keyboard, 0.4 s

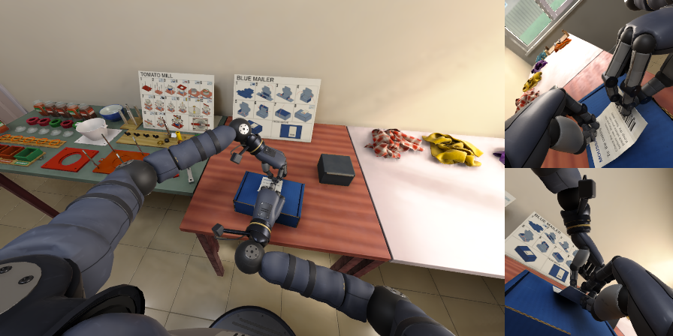R 54 500 359, 25 62 75, 24 -79 57, 0, tips 15 40 124, 25 50 125, 6 52 125, -10 43 56, -22 42 51. L 82 516 428, 13 99 -4, -95 14 28, 0, tips 14 -41 123, 23 -49 125, 6 -50 126, -10 -41 60, -21 -40 54. Base. Camera 616, 0 73 69, 100 0 0

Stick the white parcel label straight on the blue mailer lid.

L> f17 w1 thumb 1 -3 -1 index 0 1 0 middle 0 1 -1
